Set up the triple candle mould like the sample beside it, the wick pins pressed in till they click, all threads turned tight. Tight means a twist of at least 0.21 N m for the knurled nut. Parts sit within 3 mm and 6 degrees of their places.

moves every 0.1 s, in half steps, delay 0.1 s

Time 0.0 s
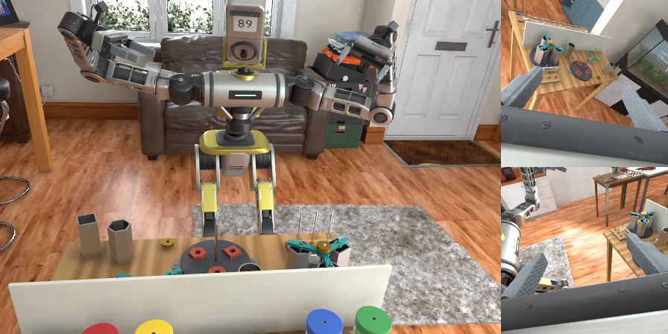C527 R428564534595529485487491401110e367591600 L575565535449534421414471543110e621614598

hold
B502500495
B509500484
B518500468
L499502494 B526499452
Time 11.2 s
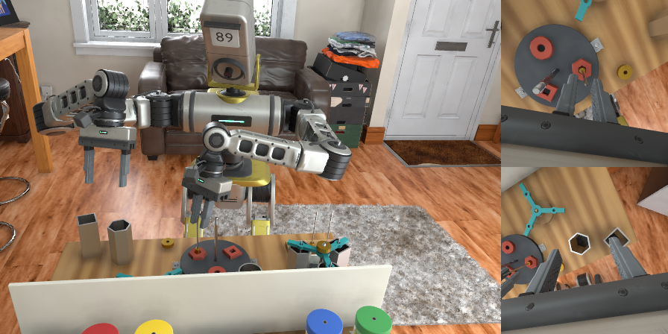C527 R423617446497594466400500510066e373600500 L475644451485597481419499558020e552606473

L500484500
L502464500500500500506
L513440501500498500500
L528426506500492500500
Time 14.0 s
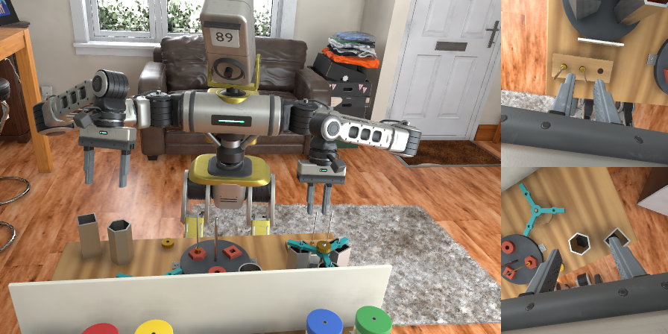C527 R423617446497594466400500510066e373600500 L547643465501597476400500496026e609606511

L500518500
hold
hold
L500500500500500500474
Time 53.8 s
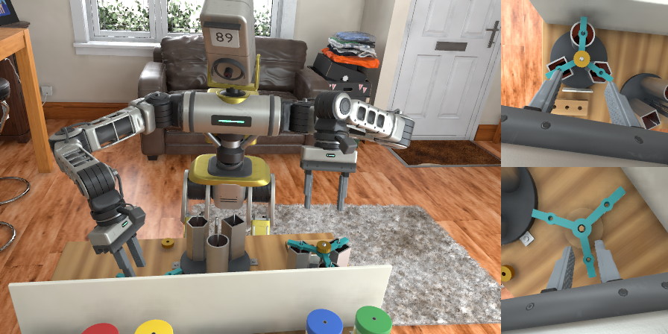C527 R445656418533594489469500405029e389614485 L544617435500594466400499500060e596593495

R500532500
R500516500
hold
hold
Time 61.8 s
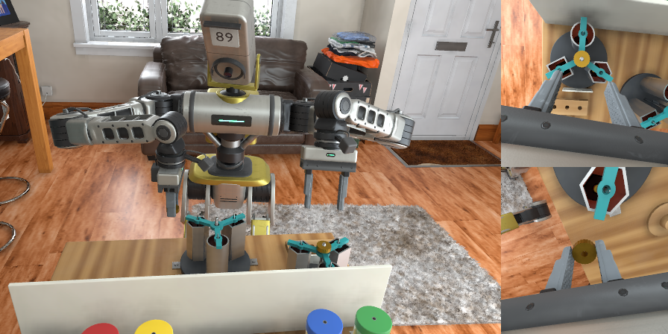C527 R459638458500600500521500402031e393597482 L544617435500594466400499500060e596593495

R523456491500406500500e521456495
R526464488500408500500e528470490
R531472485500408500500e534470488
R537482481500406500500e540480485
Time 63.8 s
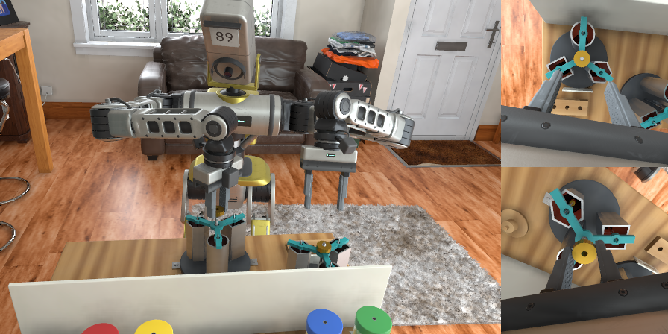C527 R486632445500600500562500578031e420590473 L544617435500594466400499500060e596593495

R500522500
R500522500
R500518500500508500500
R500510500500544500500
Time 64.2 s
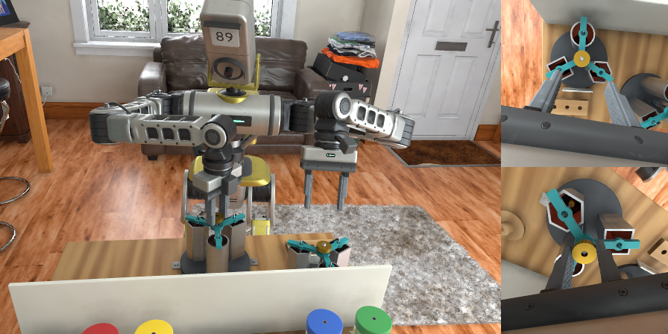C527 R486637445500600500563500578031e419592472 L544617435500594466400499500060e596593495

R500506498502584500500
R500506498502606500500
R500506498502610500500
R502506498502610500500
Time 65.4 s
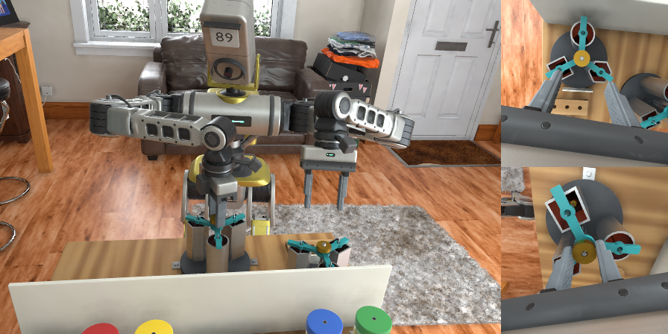C527 R486637445500600500517500401031e420587474 L544617435500594466400499500060e596593495

R502506498500610500500e499486504
R502506498500610500500
R502506498500612500500
R502506498500612498500
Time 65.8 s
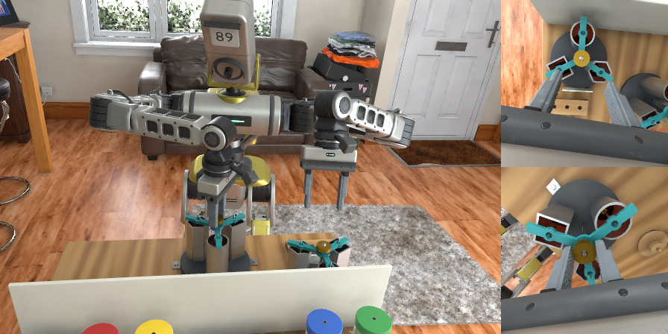C527 R486637445500600500450500413031e420584474 L544617435500594466400499500060e596593495

R502506498500610498500e501482506
R502506498502610500500
R502506498502610500500
R502506498500610500500
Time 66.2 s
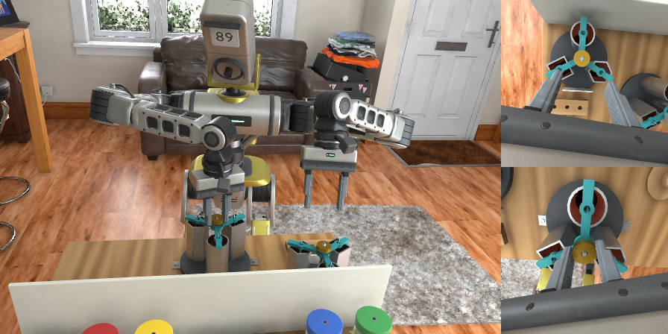C527 R486637446500600500403500476031e420580476 L544617435500594466400499500060e596593495

R502506498500610500500
R502506498500612500500
R502506498500612500500
R502506498500610500500e506478509
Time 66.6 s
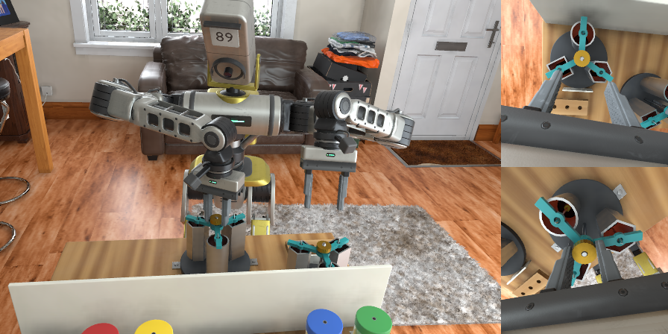C527 R486637445500600500421500561031e421577477 L544617435500594466400499500060e596593495

R502506498500610500500
R502506498500610500500
R502506498500604500500
R500506498500566500500
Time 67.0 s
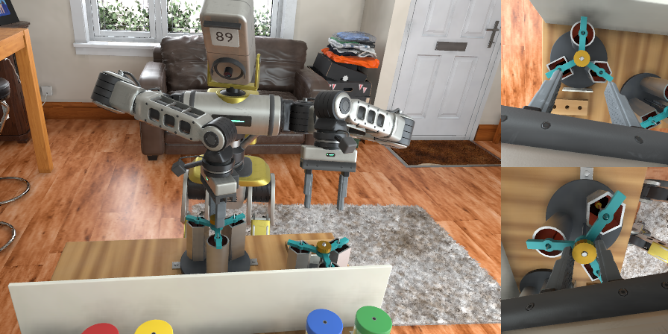C527 R486637445500600500478500597031e423572479 L544617435500594466400499500060e596593495

R500506498500526500500
hold
hold
R502506498500500500511
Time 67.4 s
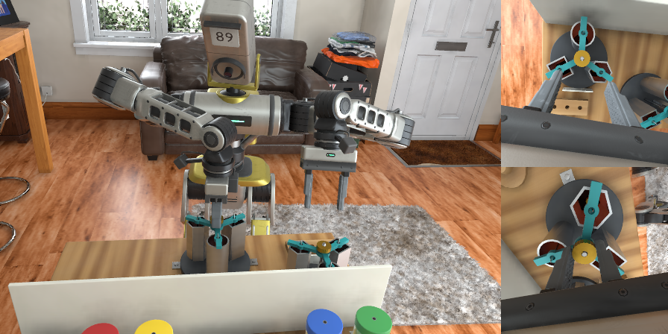C527 R486637445500600500498500600031e423571479 L544617435500594466400499500060e596593495

hold
R500502500500494500500
R500498502500458500500
R500500500500418500500
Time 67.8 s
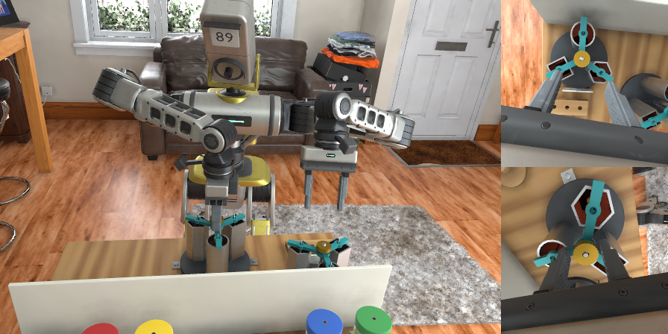C527 R486638445500600500485500599042e423572479 L544617435500594466400499500060e596593495

R500500498500398498500
R500500500500394500500
R500500502500392500500
R500500500500392500500
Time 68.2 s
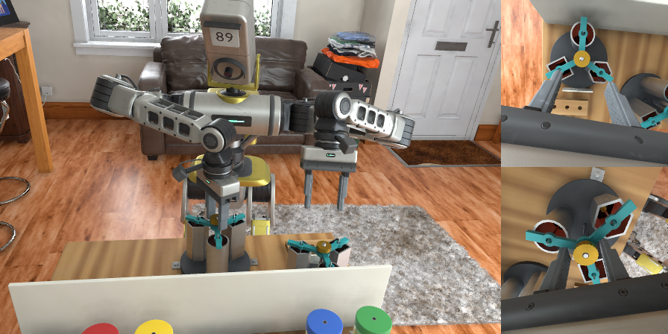C527 R486638445500600500421500561042e421577477 L544617435499594466400499500060e596593495

R500500500500394500500e495512497
R500500500498394500500
R500500500498394498500
R500500500500394500500
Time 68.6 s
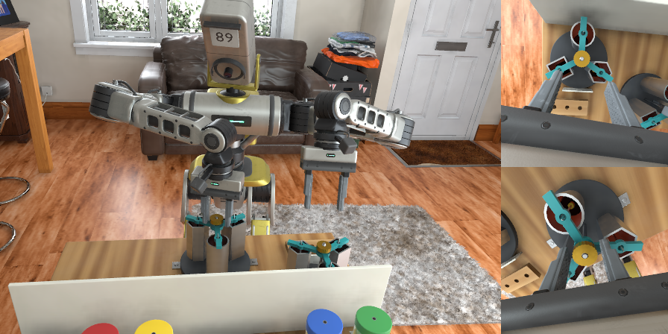C527 R486638445500600500400500497042e420580476 L544617435500594466400499500060e596593495

R500500500500394500500
R500500500500394500500
R498502500500394500500
R500500500500394500500
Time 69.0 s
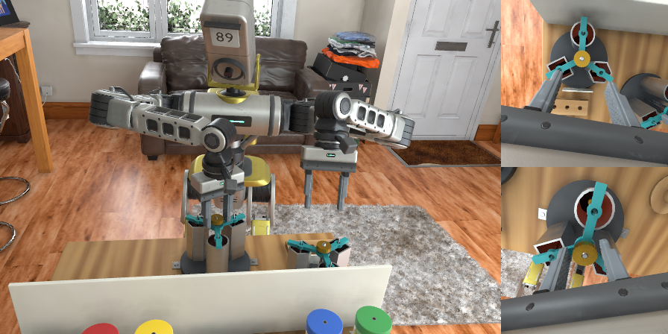C527 R486638445500600500431500428042e420584474 L544617435500594466400499500060e596593495

R500500500500394500500e500506498
R500500500500394500500
R500500500500394498500
R500500500500394498500
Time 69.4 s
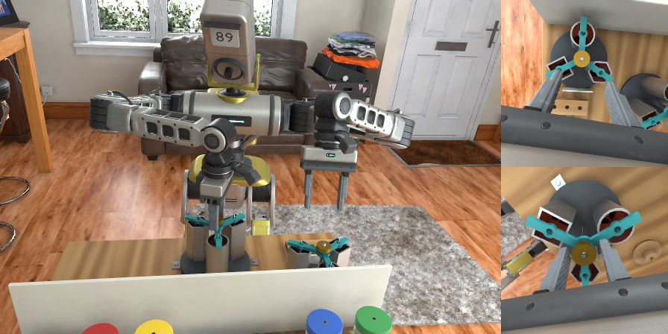C527 R486638445501600500511500401042e419586474 L544617435499594466400499500060e596593495

R500500500498394500500
R502500500498394500500
R500500500500394500500
R500500500500394500500
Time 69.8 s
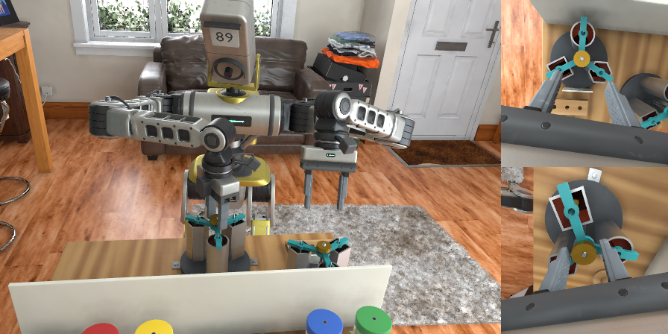C527 R486638445501600500571500430042e419589473 L544617435500594466400499500060e596593495

R500500500500394500500
R500500500500396500500
R500500500498418500500
R500500500498446500500
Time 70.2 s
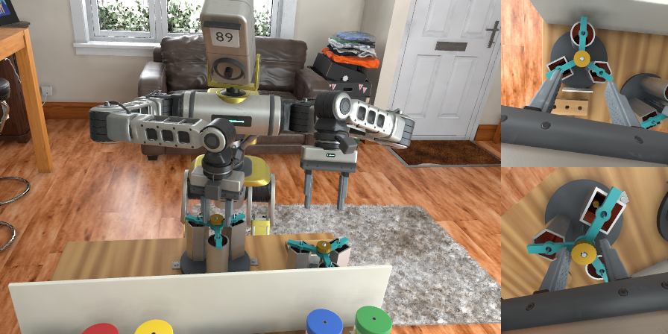C527 R486638445501600500600499497042e419592473 L544617435500594466400499500060e596593495

R500500500500474500500
hold
R500500500500498500500
R500500500500500500460
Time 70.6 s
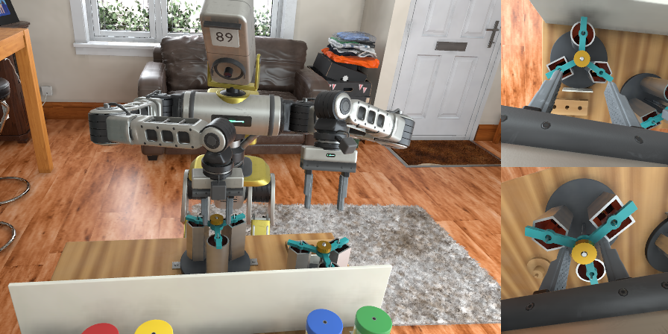C527 R486637445501600500599499515042e419592472 L544617435500594466400499500060e596593495

R500500500500500500460
R500500500500500500463
hold
R500500500500508500500
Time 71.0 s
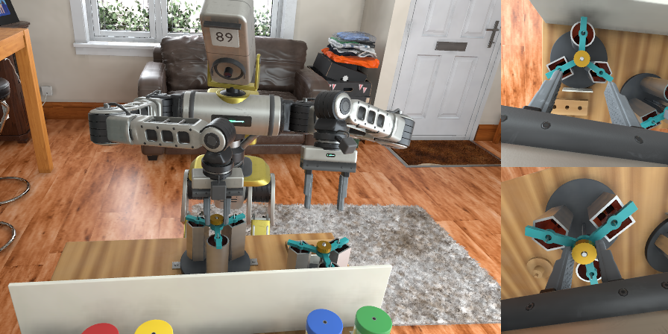C527 R486637445501600500599499515031e419592472 L544617435500594466400499500060e596593495

R500500500500546500500e500488502
R500500500500588500500
R500500500502608500500
R502500500502612500500
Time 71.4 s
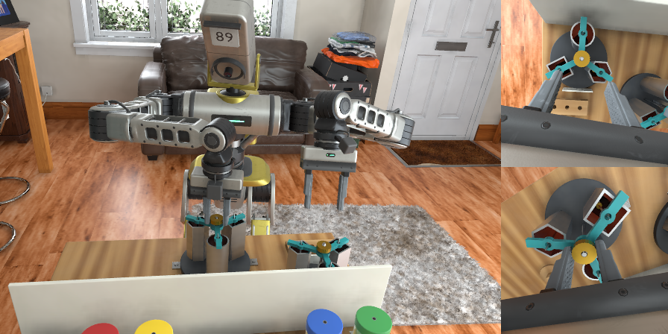C527 R486637445501600500596499473031e419590473 L544617435500594466400499500060e596593495

R502500500500612500500
R502500500500612500500
R502500500502612500500e503484503
R502500500502614500500
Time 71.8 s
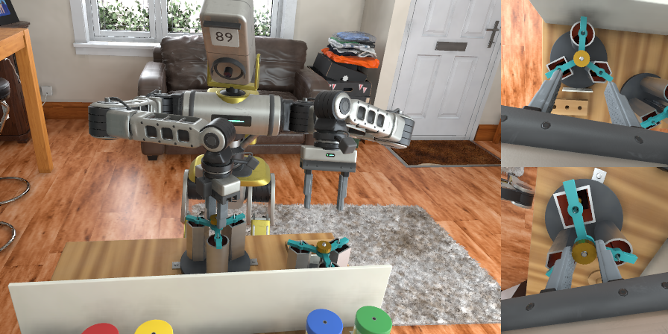C527 R485637445500600500546500411031e419588474 L544617435500594466400500500060e596593495

R502500500502614500500
R504500499502612500500
R503500497502612500500
R503500497502612500500
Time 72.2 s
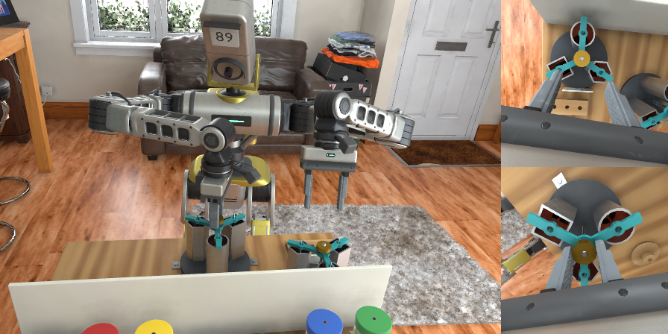C527 R485638446500600500466500406031e419585474 L544617435500594466400499500060e596593495

R503500497500614500500e505482505
R503500497500614498500
R503500497500612498500
R501500496500612500500
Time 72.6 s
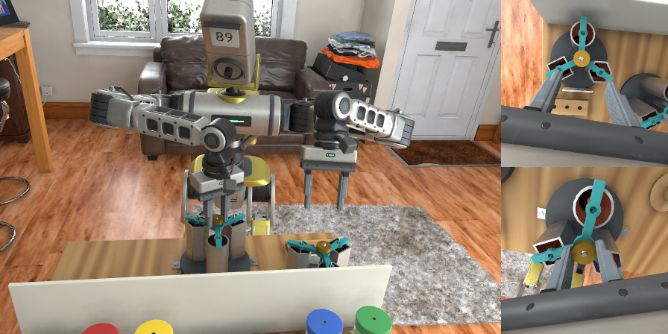C527 R486638446500600500408500462031e420581475 L544617435500594466400499500060e596593495

R501500496500614500500e504478507
R501500496500614498500
R501500496500612500500
R501500496500612500500
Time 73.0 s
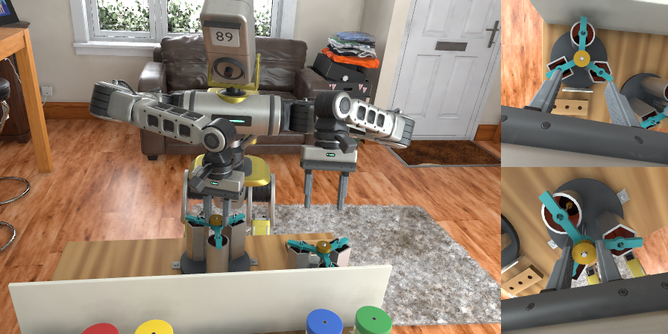C527 R486638446500600500409500542031e421577477 L544617435500594466400499500060e596593495

R501500496500614500500
R499500496500614500500
R499500496500612500500
R500500498500604500500e511474512
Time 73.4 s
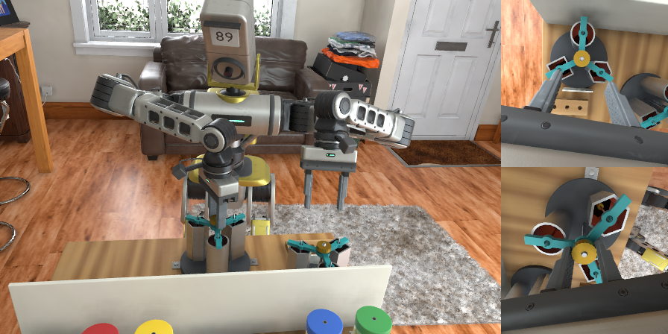C527 R486638446501600500469500595031e422573478 L544617435500594466400499500060e596593495

R500500498500568500500
hold
R500500498500504500500
hold
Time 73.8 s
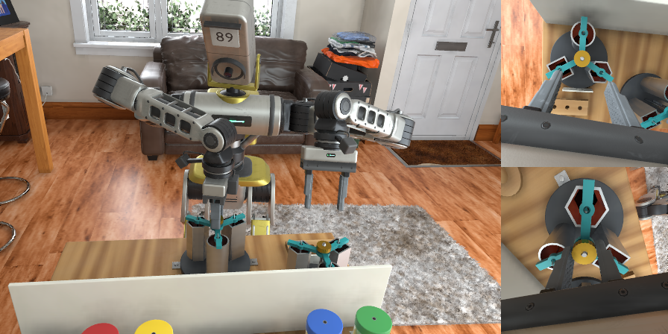C527 R486638445501600500509500600031e423571479 L544617435500594466400499500060e596593495

R500500498500500500511
hold
hold
hold
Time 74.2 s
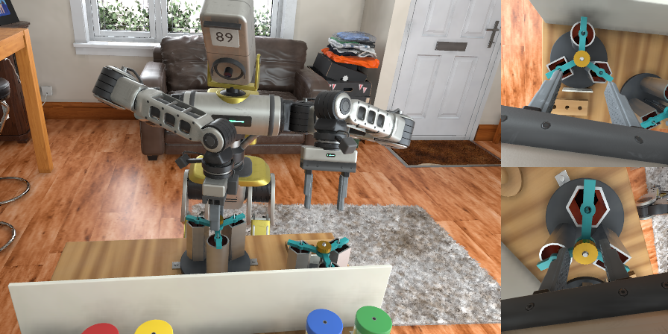C527 R486638445501600500509500600042e423571479 L544617435500594466400499500060e596593495

R500500500500492500500
R500500500500456500500
R500500500500416500500
R500500500500396500500
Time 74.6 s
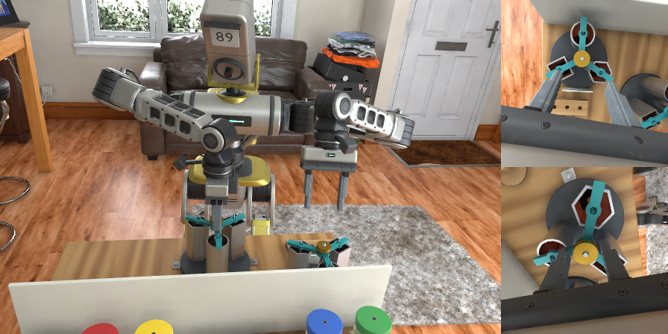C527 R486638445501600500468500595042e422573478 L544617435500594466400499500060e596593495

R500500500498392500500
R498500500498392500500
R500500502500390500500
R500502500500390500500
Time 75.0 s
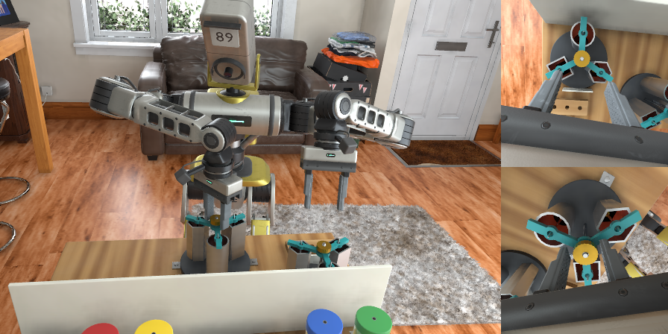C527 R486638445501600500415500552042e421578477 L544617435500594466400499500060e596593495

R500500500500392500500
R500500500500392500500
R500500500500392500500
R500500500498392500500e497510497
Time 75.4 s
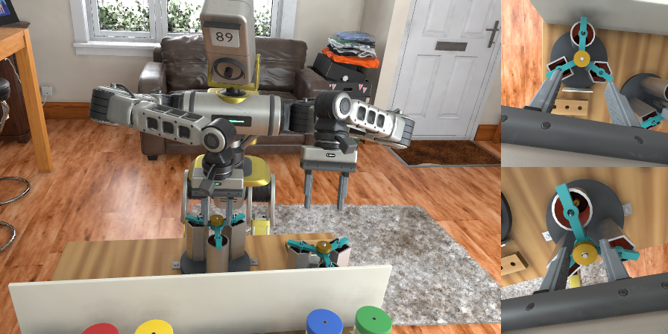C527 R486638445500600500403500476042e420582475 L544617435500594466400499500060e596593495

R500500500498392500500
R500500500500390500500
R500500500500390500500
R500500500500392500500
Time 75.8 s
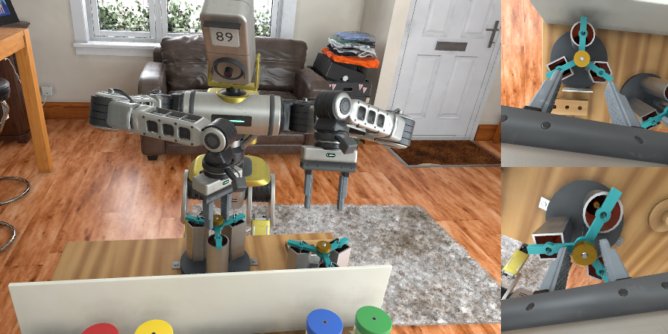C527 R486638445500600500450500413042e420585474 L544617435500594466400499500060e596593495

R500500500500392500500
R500500500500392500500
R500500500500392500500
R500500500500390500500e502508498
